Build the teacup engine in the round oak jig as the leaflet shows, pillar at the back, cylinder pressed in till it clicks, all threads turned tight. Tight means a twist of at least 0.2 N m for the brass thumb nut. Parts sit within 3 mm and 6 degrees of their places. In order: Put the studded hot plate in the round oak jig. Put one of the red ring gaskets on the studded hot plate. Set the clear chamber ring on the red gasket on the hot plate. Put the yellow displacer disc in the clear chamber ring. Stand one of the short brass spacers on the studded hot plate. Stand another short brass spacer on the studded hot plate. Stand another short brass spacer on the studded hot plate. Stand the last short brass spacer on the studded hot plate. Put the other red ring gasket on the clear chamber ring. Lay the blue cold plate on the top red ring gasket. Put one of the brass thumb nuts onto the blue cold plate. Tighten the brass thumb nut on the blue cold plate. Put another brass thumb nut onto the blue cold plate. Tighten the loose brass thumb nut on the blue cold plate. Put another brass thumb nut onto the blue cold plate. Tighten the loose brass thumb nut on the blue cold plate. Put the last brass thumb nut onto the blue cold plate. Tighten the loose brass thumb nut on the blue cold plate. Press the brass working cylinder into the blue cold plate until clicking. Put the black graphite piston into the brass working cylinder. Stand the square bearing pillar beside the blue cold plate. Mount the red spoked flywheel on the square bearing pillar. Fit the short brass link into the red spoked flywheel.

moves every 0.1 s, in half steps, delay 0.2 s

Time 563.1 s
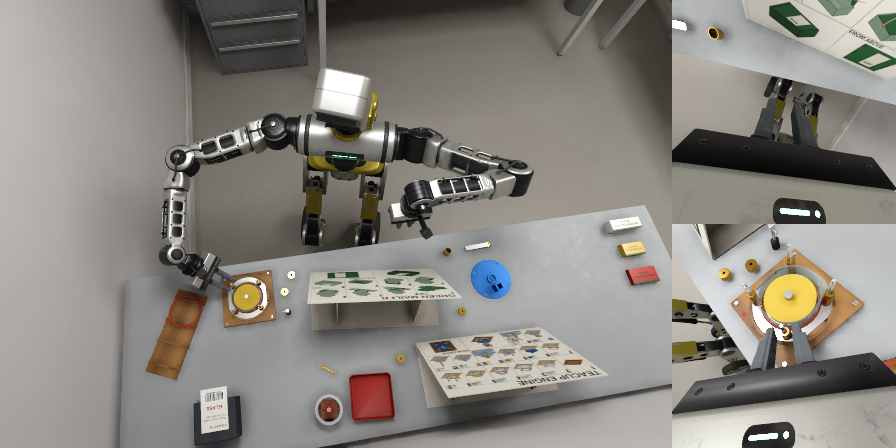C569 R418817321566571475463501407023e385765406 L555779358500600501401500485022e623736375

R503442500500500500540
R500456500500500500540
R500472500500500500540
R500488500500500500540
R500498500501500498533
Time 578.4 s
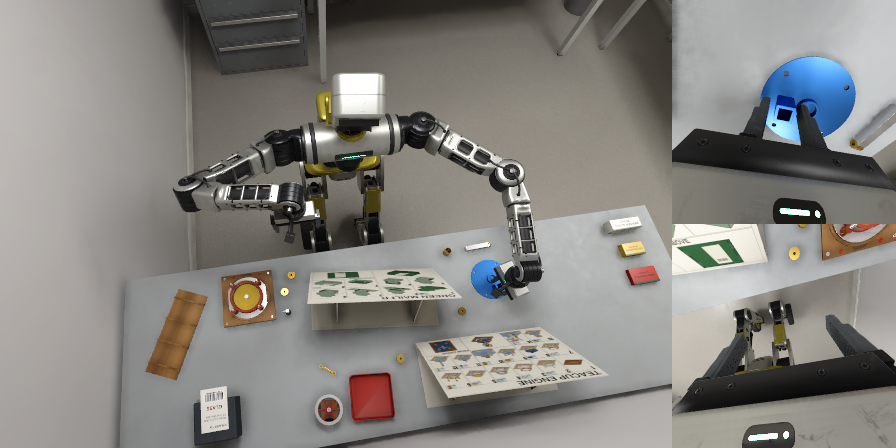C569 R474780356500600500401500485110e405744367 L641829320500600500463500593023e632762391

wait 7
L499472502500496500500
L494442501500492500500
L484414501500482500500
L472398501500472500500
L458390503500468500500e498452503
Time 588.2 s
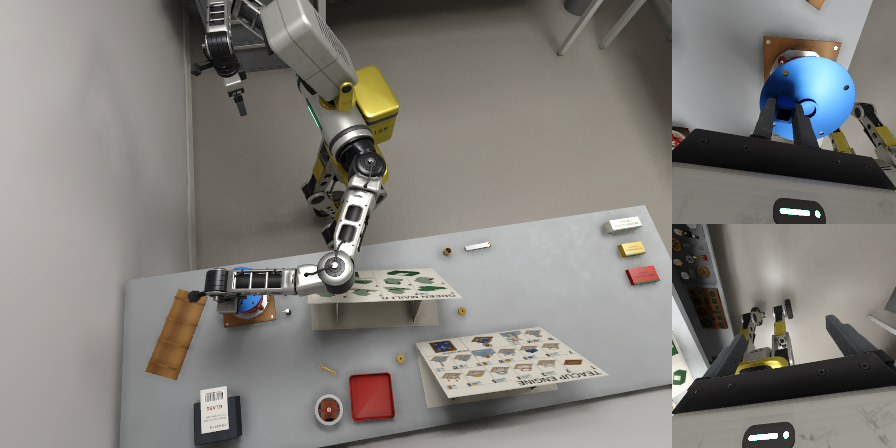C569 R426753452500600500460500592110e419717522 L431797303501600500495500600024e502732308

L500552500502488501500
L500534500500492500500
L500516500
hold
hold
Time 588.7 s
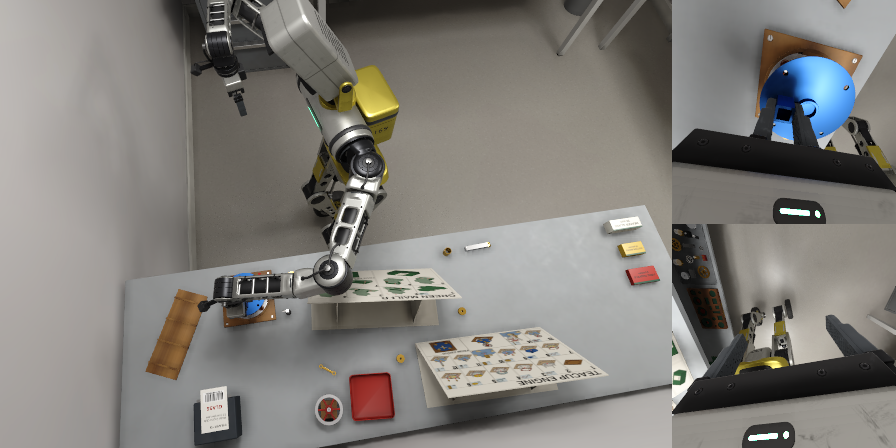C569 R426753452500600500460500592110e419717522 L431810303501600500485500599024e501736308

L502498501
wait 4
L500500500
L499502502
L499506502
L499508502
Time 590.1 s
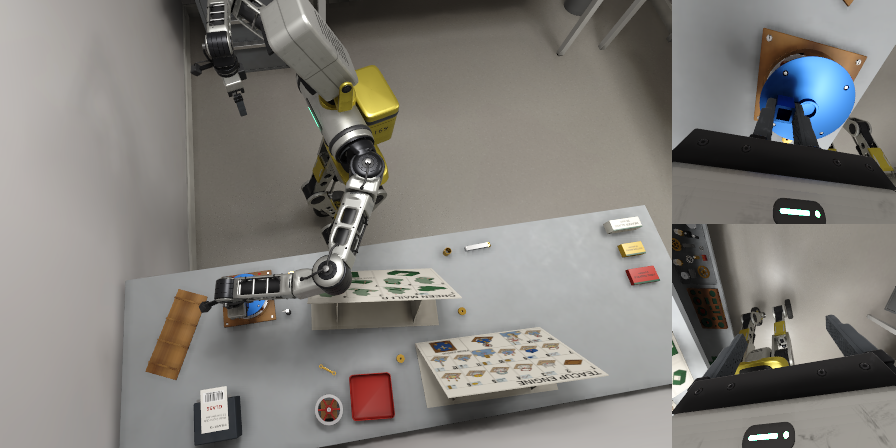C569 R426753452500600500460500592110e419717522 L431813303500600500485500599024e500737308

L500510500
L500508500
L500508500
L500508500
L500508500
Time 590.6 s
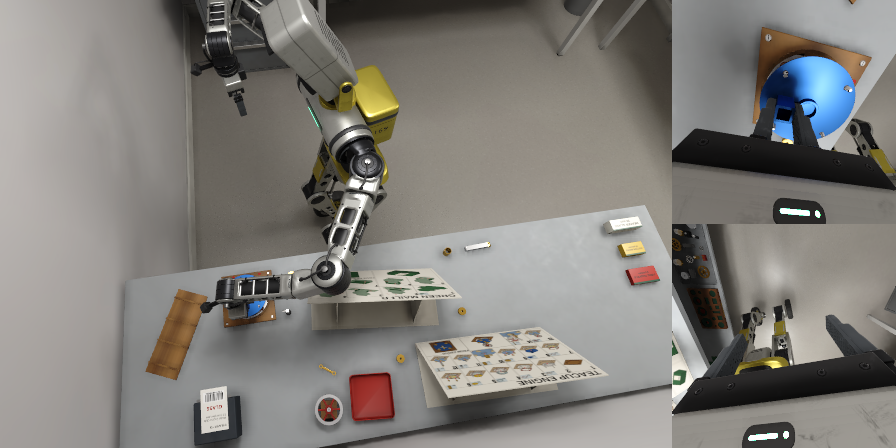C569 R426753452500600500460500592110e419717522 L431816303501600500485500599024e499738309

L500508500
L500506500
hold
L500502500500498500500
hold
L502502501500500500500
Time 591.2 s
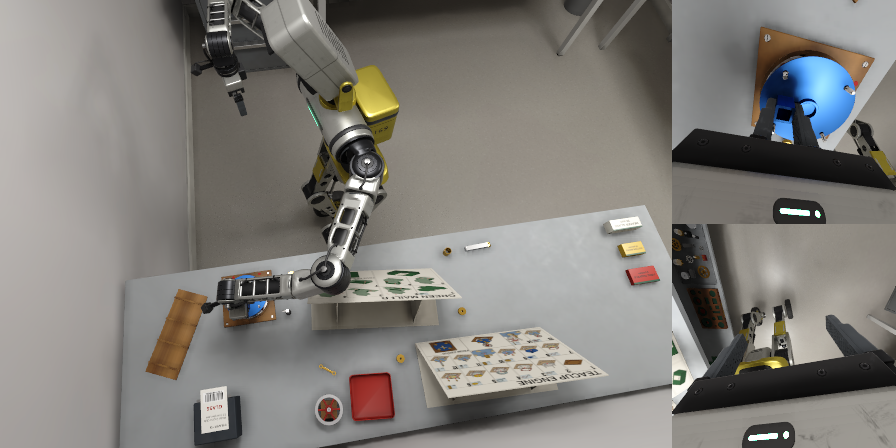C569 R426753452500600500460500592110e419717522 L431818303500600500485500599024e499739309

hold
hold
L500498500
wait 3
L500500500500500500510
L500500500500500500507
hold
hold
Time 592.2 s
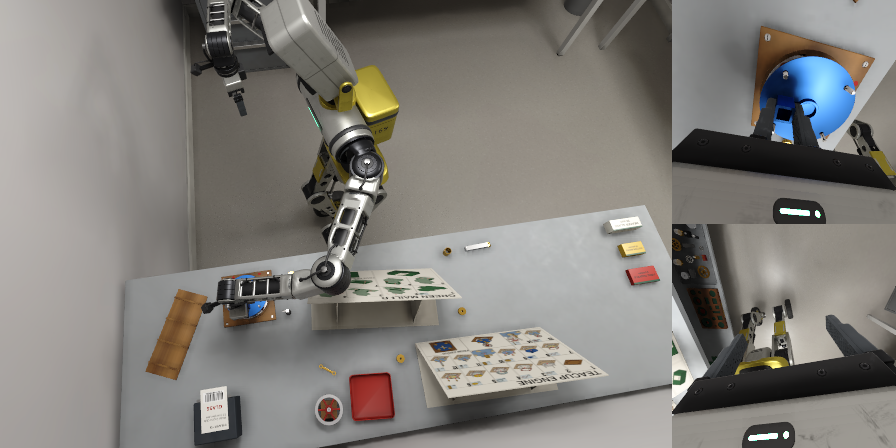C569 R426753452500600500460500592110e419717522 L431818303500600500485500599034e499739309

hold
L500484500
L502462501
L516448512500498500500
L534448528500498500509
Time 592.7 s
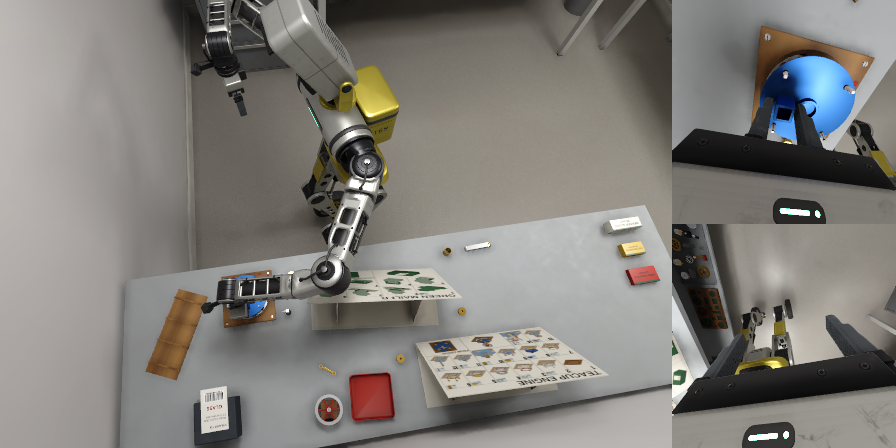C569 R426753452500600500460500592110e419717522 L431815303500600500485500599031e500738308

L557474544500498500500
L575506560500496500500
L583524566e567500487
L584528568501496498500
L581530565501496498500
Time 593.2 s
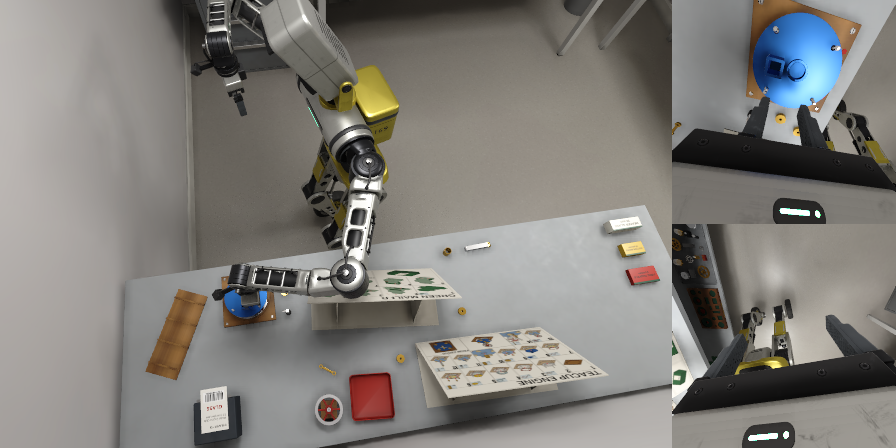C569 R426753452500600500460500592110e419717522 L448810316500600499482501598040e516735305

L575532560
L557540547500498500500
L536552529500496500500
L518550513
L506538505
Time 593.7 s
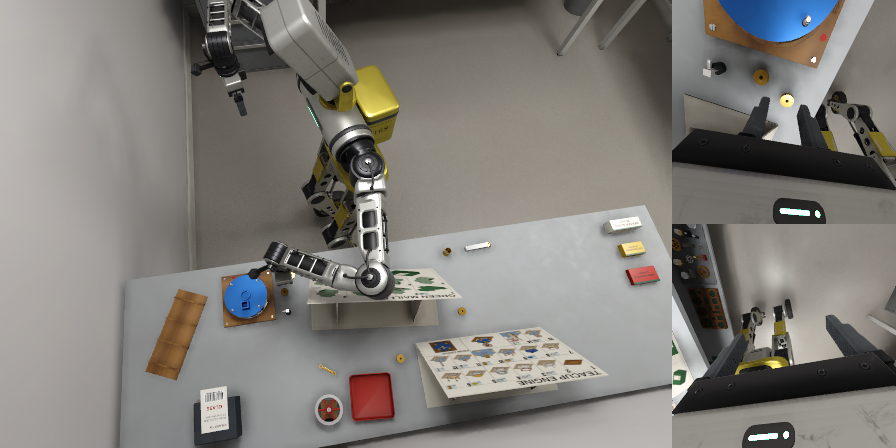C569 R426753452500600500460500592110e419717522 L465818330500600499479501598040e527738305

L502522501
hold
hold
hold
hold
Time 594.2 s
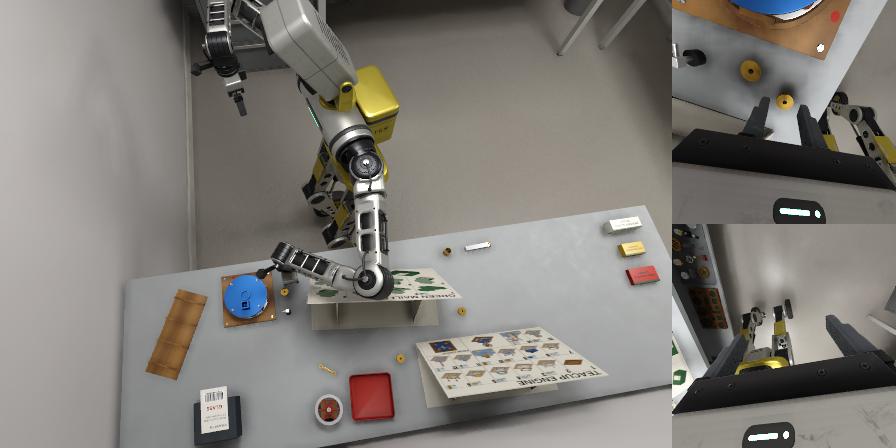C569 R426753452500600500460500592110e419717522 L466825331500600499479501598040e526740305

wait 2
L499514502503500500500
L499526502
L500528500
L500524500
L500514500e490500500
Le493494500
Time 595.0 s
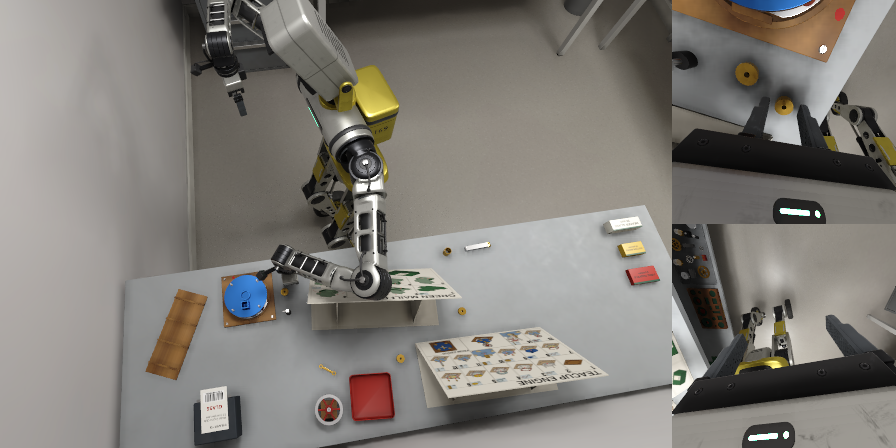C569 R426753452500600500460500592110e419717522 L466830331500600501479499598040e524742305

hold
L500500500500500500476
hold
hold
hold
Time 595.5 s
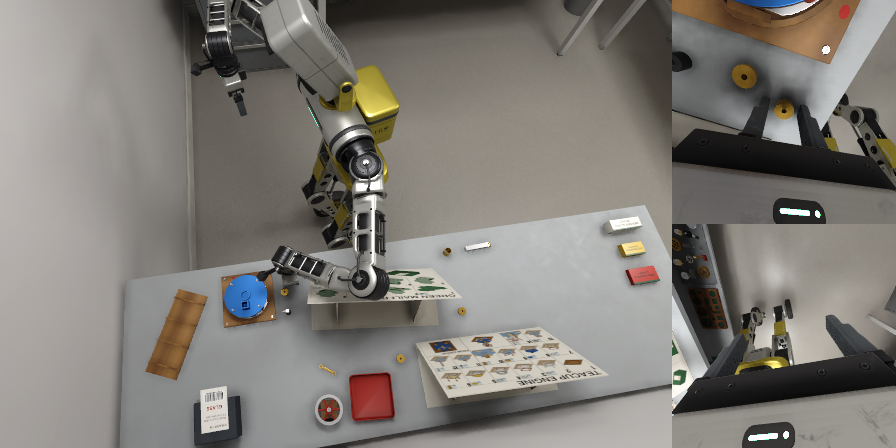C569 R426753452500600500460500592110e419717522 L466832331500600501479499598024e523741305

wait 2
L500476500
L497452498500498500500
L483432490500496500500
L465424477500494500500
L445426459500492500500
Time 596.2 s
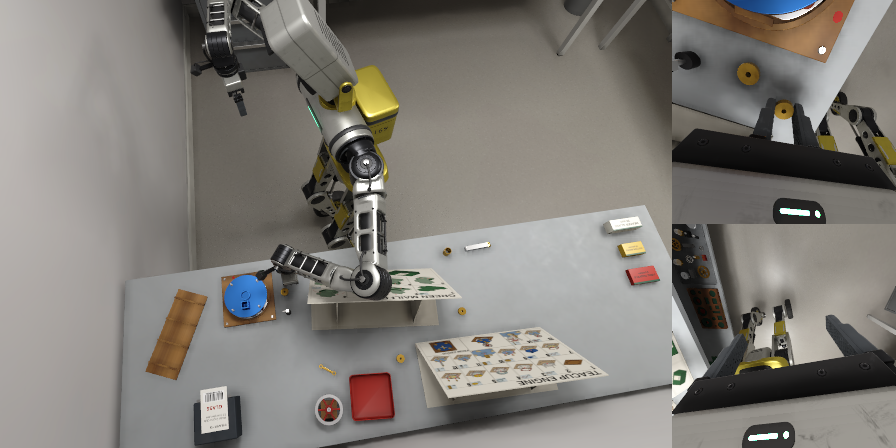C569 R426753452500600500460500592110e419717522 L464822330500600501477499597024e525739305

L428436449500490500500
L420450443500490500500
L415462440500492500500e435486507
L410474436500492500500e423488510
L409486435497490500500e418492516
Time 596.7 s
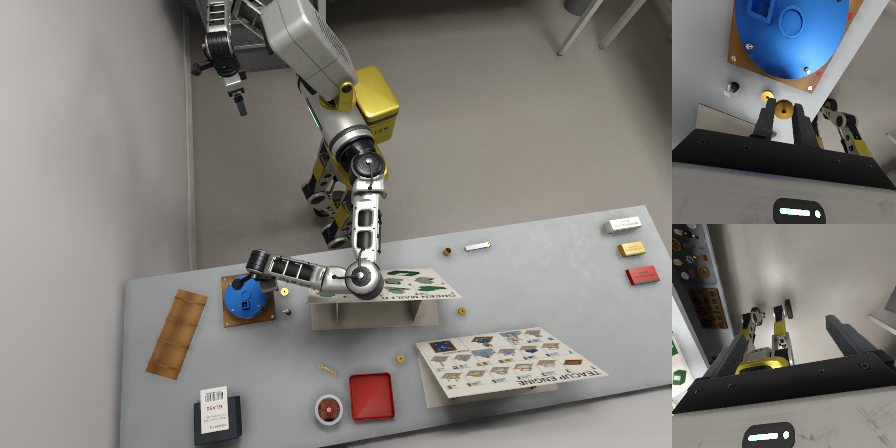C569 R426753452500600500460500592110e419716522 L447807318500600501470499595024e514734305

L412496437497490500500
L418502442499492502500
L443520460499494502500
L469538477497494500500
L488544489
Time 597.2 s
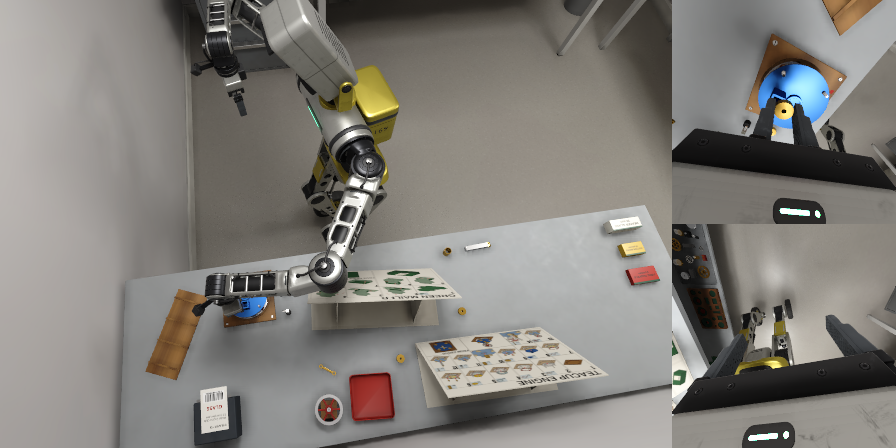C569 R426753452500600500460500592110e419717522 L423806301500600502462499592024e493736311

L498536496499498502500
L500520500
L500506500
hold
hold
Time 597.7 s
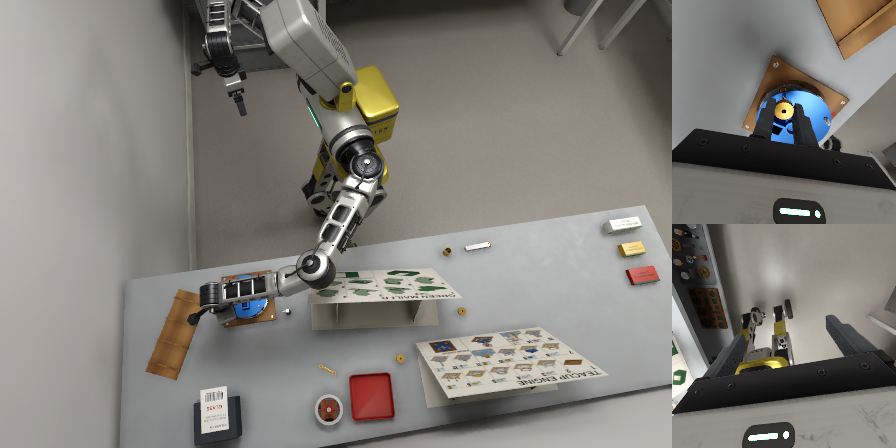C569 R426753452500600500460500592110e419717522 L421813300500600500460499592024e490740313

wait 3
L500502500
L500504500
L500504500501498498500
L500504500
L500506500
L500508500
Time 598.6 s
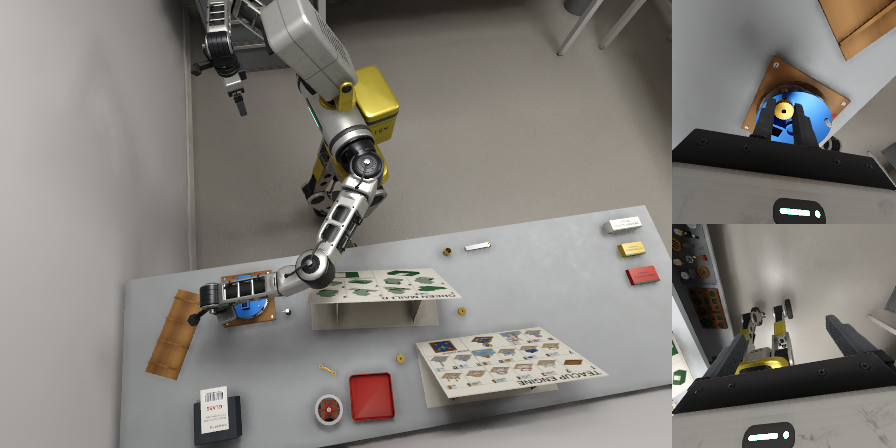C569 R426753452500600500460500592110e419717522 L422814300501600501459499591024e489740313

L500508500
L500508500
L500510500
L500510500
L500510500
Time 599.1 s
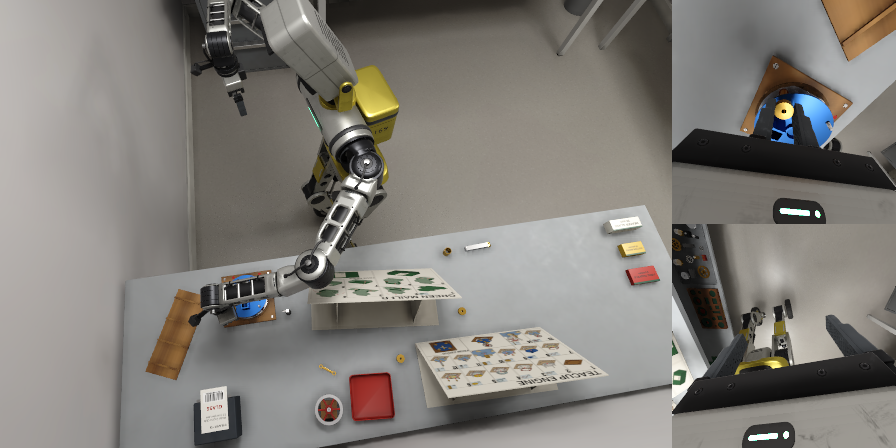C569 R426753452500600500460500592110e419717522 L422817300501600501459499591024e489741313

L500508500
L500508500
L500508500
L500508500
hold
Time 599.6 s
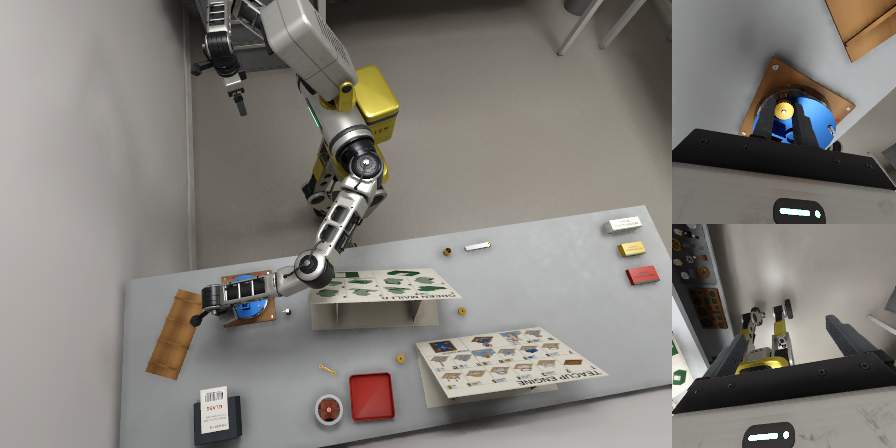C569 R426753452500600500460500592110e419717522 L421819300500600501459499591024e489743314

L500500500
hold
hold
hold
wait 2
L500500500500544500500
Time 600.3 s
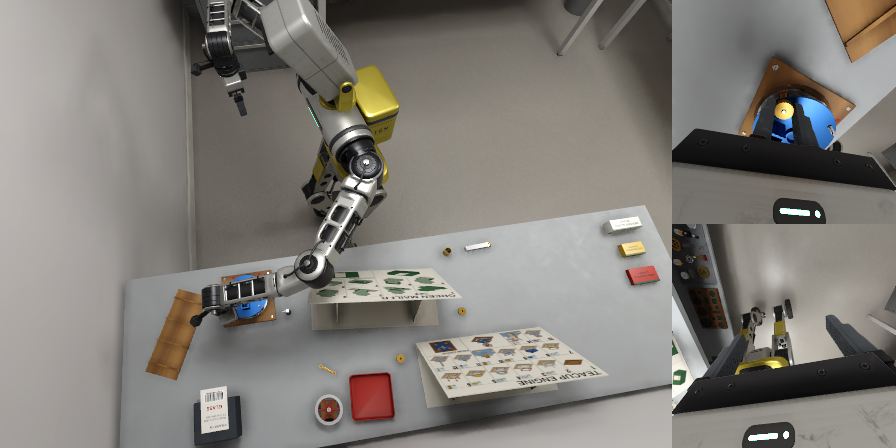C569 R426753452500600500460500592110e419717522 L421819300500600501459499591024e489743314

L500500500500586500500
L500500500500600500500
L500500500502600501500e497498500
L500500500502600501500
L500500500502600501500
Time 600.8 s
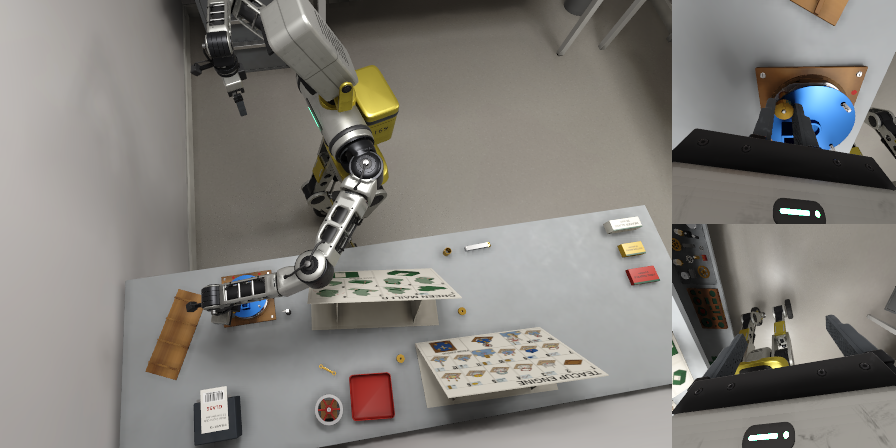C569 R426753452500600500460500592110e419717522 L421819300501600501537499593024e489743314

L500500500502600501500
L500500500502602501500
L500500500502602501500e500496500
L500500500502602501500
L500500500500600503500
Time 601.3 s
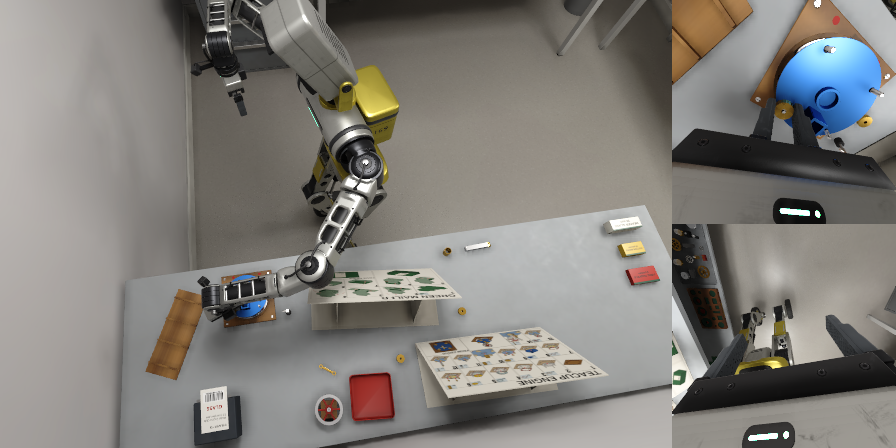C569 R426753452500600500460500592110e419717522 L422819300501600501597499523024e489744314

L498500499500600503500
L498500499500602503500e503498500
L498500499500602503500
L498500499500600503500
L498500499500594503500
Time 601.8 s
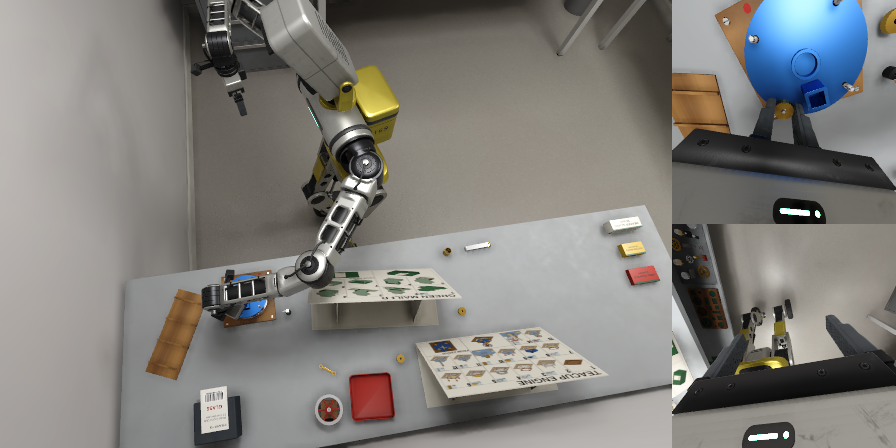C569 R426753452500600500460500592110e419716522 L422819300501600501575500434024e489744314

L498500499502560501500
hold
hold
hold
L498500499502500501510
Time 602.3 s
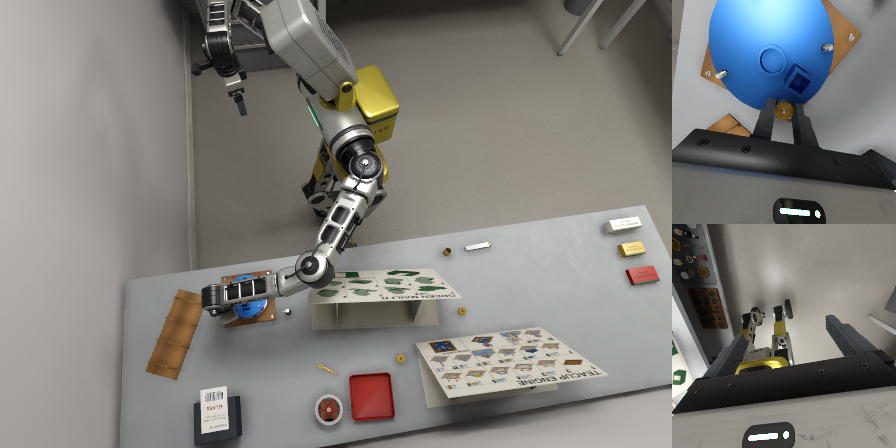C569 R426753452500600500460500592110e419716522 L422819300501600501547500412024e489745314

L498500499502500501507
hold
hold
L502500501500476500500
L502500501498432499500e498492499
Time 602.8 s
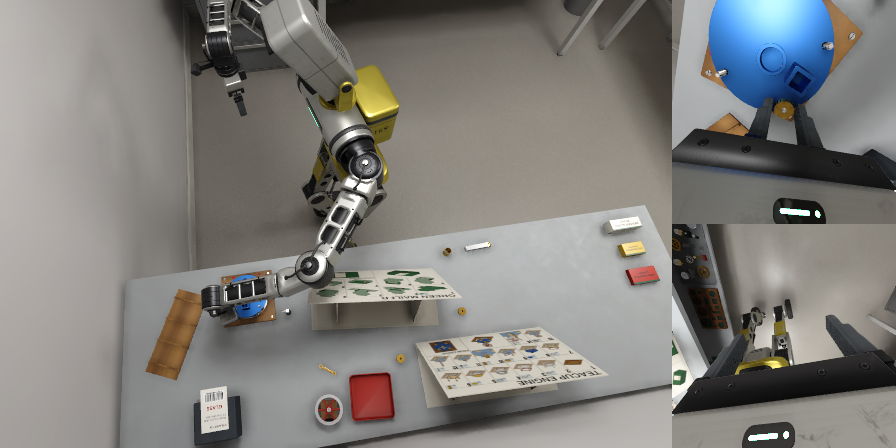C569 R426753452500600500460500592110e419716522 L421819300501600501547501412031e489745314

L500500500498404499500
L499500502500396500500
L500500500500394500500
L500500500498394499500e497494500
L500500500500394497500
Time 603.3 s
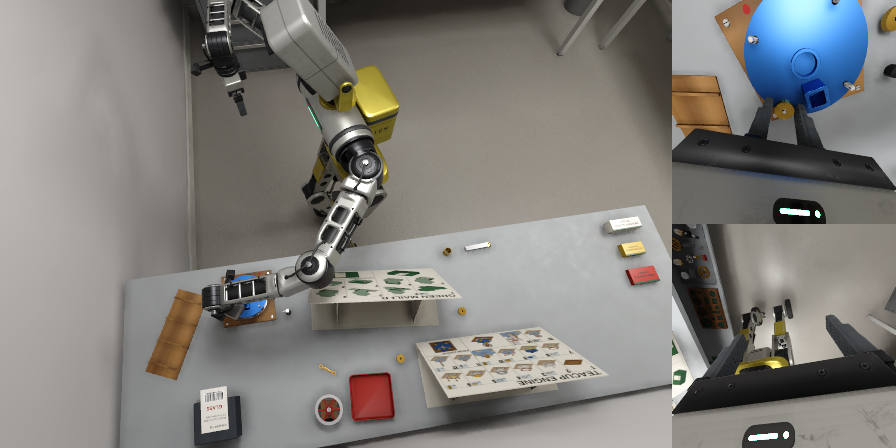C569 R426753452500600500460500592110e419717522 L421819300500600501597500475031e489744313

L499500502500394500500
L500500500500394500500
L501500498500394500500e498496499
L500500500500394497500
L500500500500394497500
